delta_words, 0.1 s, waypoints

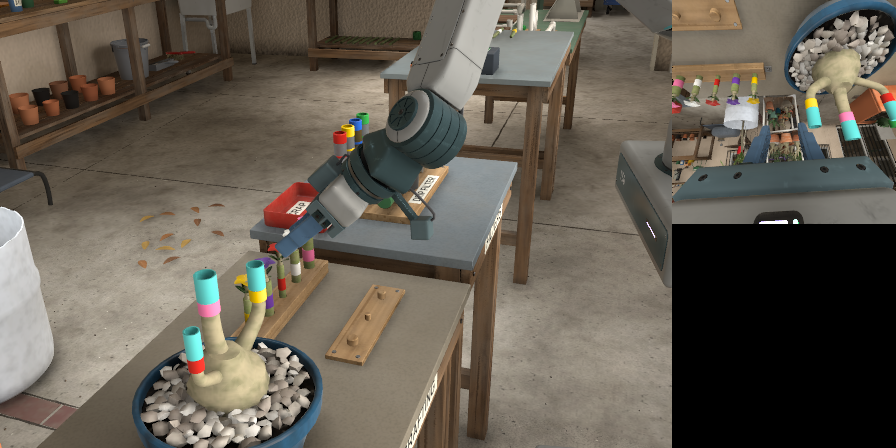R -68 382 785, -70 67 23, -30 1 -95, 39. Base. Camera 620, -2 42 91, 100 4 0

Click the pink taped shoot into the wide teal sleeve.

R right 20 down 30 away 70 tipaway 0 B500500500
